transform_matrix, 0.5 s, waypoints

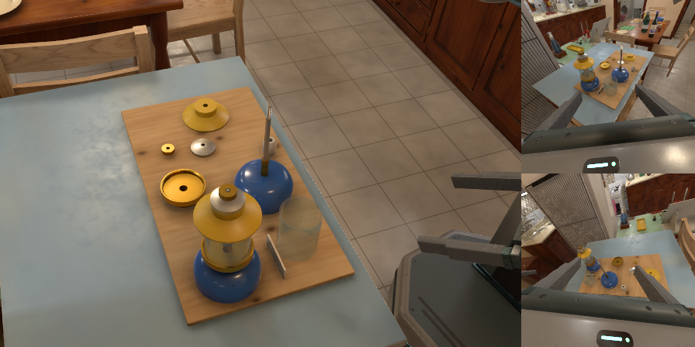R 485 -419 437, 86 14 -49, -9 -90 -42, 128. L 611 69 303, 35 -79 -51, -90 -44 7, 128. Camera 1146 358 929, -39 -57 -73, -85 52 5
right matrix: 0.504 -0.092 0.859 0.485 -0.403 -0.905 0.139 -0.419 0.764 -0.416 -0.493 0.437; gripper: 0.128
left matrix: 0.279 -0.895 0.348 0.611 -0.429 -0.440 -0.789 0.069 0.859 0.070 -0.507 0.303; gripper: 0.128

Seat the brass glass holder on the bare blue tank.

right matrix: 0.624 -0.016 0.781 0.598 -0.216 -0.964 0.153 -0.410 0.751 -0.264 -0.605 0.313
left matrix: 0.278 -0.895 0.348 0.611 -0.428 -0.440 -0.789 0.069 0.860 0.070 -0.506 0.303
